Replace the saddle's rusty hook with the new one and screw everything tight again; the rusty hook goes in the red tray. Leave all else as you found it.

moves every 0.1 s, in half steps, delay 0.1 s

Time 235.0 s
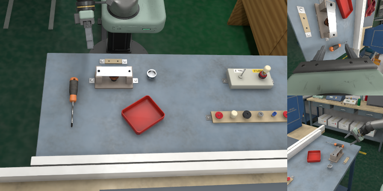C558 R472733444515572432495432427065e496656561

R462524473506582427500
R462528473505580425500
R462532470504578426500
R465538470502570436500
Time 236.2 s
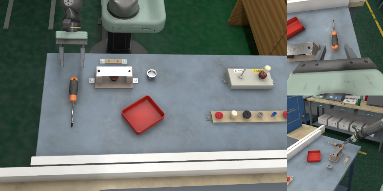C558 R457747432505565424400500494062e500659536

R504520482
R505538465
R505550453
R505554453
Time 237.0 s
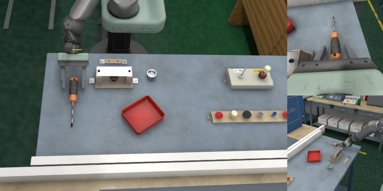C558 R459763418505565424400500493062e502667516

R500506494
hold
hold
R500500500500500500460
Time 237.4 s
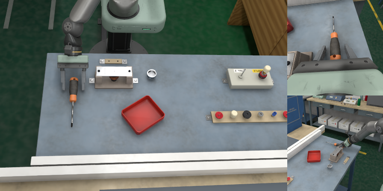C558 R459764417505565424400500493062e502668514

R500500500500500500460
R500500500500500500460
R500500500500500500490
R500500500500500500490
R500500500500500500490
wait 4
R499490507
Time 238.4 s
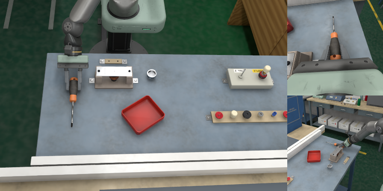C558 R459764417505565424400500493033e502668514

R491480520
R478470544
R467468569
R458478589
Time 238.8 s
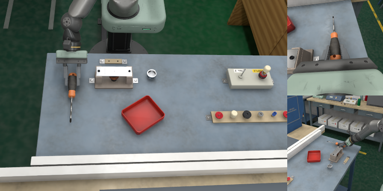C558 R457760422505565424400500493033e501665519

R454494596500498500500
R457510587
R465522573
R475528549
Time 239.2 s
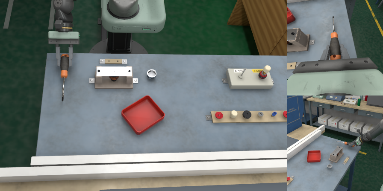C558 R448757440505565424400500493033e496661530

R486526528
R494518511
R499510504
hold
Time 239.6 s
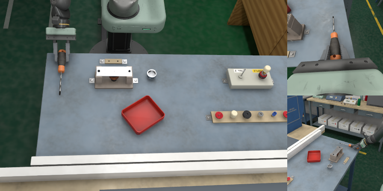C558 R443763449505565424400500493033e494661529

hold
R500500500500500500517
hold
hold
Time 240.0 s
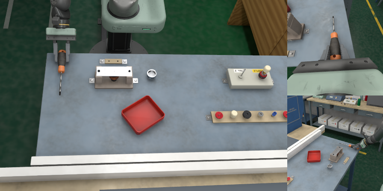C558 R443764450505565424400500493033e494662528

hold
R500500500499500499500
R501500499493500499500
R500500497484500498500
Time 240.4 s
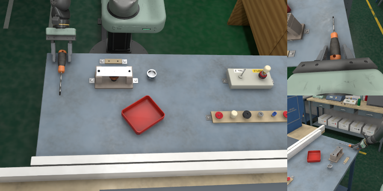C558 R443764450506564424400500493050e494662528

R500498494472500497500e490514470
R501498493460500497500
R500496494455500497500
R499496496452500497500
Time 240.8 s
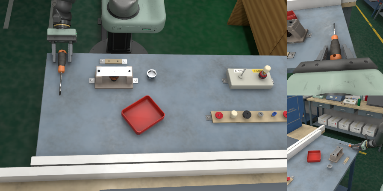C558 R444763448507544411400500492050e492665522

R500498497452500497500
R500498497456500495500
R500498497467500498500
R501500499479500498500
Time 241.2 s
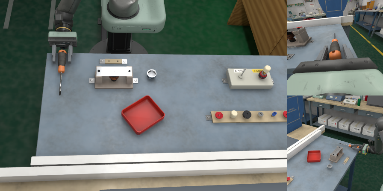C558 R443763448507512401400500493050e482674508

R501500501
R500500500497500500460
R500500500500500500460
R500502500500500500464
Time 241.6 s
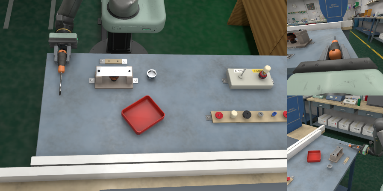C558 R444762448507505400400500493036e479678504

hold
hold
hold
R503488500501498499500
R504472501503498500500
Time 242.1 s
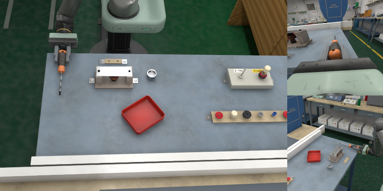C558 R444762448507505400400500493033e479678504

R511444506507496501500
R520420506514492500500
R528404506524488499500
R532402505534484500500
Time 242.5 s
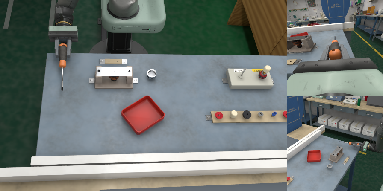C558 R446751449511511401401500489033e486667519

R537404503541484502500
R538408499542484503500
R541414493542484506500
R545422489544486510500
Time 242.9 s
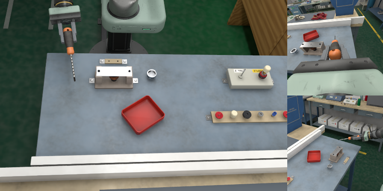C558 R455730449523539411403505477033e495656553

R554426484545486515500
R561430479546484516500
R571440475548484520500
R578448471548484523500
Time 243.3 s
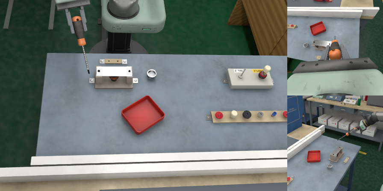C558 R464714446526566429405504469033e497656561

R584454468546480525500
R588466467546478525500
R594478467544476527500
R595490469541474527500
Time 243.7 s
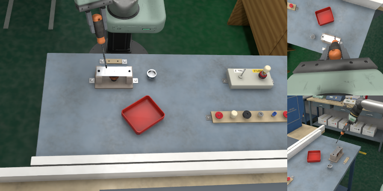C558 R485702439518592466411501454033e500657545

R594508476535472524500
R584524483528470520500
R564532494518476513500
R541534499508484506500
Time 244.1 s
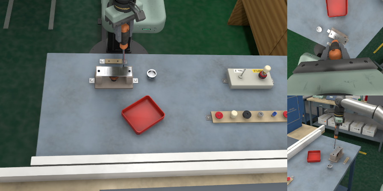C558 R505704433503600495423499436033e508663525

R520526503501490501500
R507516501500496500500
hold
R500502500
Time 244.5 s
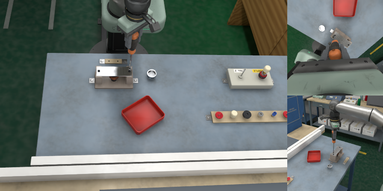C558 R511710433500600499429500430033e510664523

hold
hold
R500502500501500501500
R500508500
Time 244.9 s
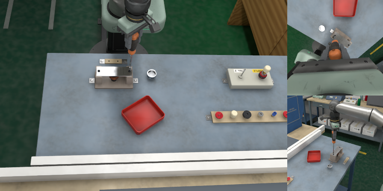C558 R511710433500600499428500430033e510664523

R500512500
R499514501500492500500
R500510500500452500500
R501506501501410501500
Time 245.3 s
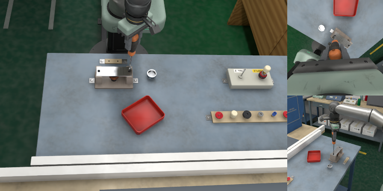C558 R511712433500600499430499428033e510664523

R500506500501392501500
R500506500500388500500
R500504500500388500500
R500504500500388500500
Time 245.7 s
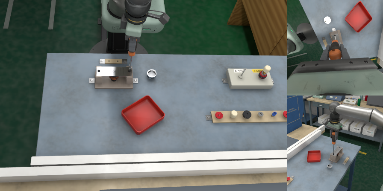C558 R511712433500600499498499400033e508664524

R500504500500386500500
R500504500501386501500
R500504500501388501500
R499504501500388500500
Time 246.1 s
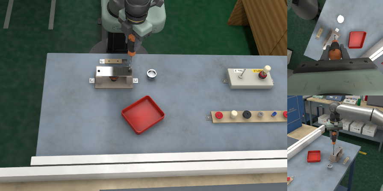C558 R511712434500600499575499434033e506663524

R499504501500388500500
R500504500501388501500
R499504499501388501500
R499504499500388500500
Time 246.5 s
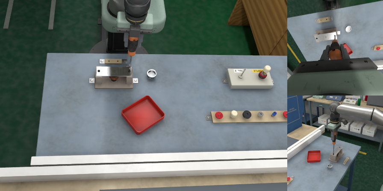C558 R511712434500600499600500502033e503663524

R500504500500388500500
R500504500501386501500
R500504500501386501500
R499504499501388499500
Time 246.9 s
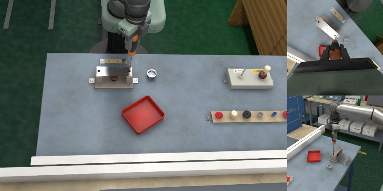C558 R511712434500600500555500583033e501664523

R499504499501388499500
R500504500500388500500
R501504499500388500500
R501504499501394501500
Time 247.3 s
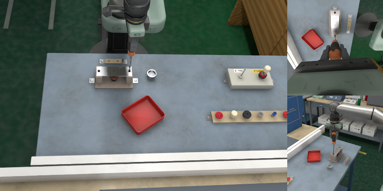C558 R510712434500600500474500596033e499664523

R500504500501434501500
hold
R500504500501496499500
hold
